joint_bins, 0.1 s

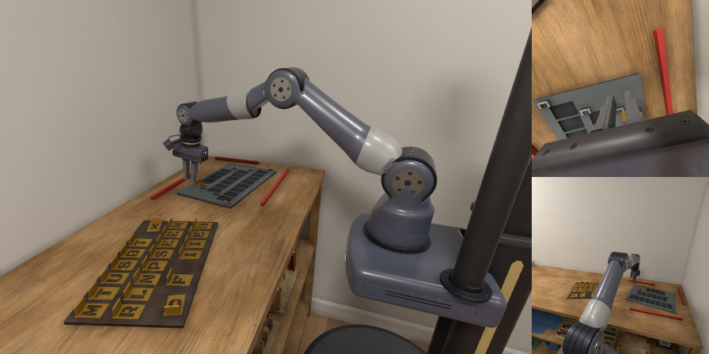R joints 7 65 37 0 71 86, 725 -82 74, 13 -1 -99, 99 -6 13, 17. Torso joints 503. Base. Camera 183 719 468, 29 -88 -39, -95 -32 1

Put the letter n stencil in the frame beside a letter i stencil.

121 124 136 127 125 132 40 128 128 128 128
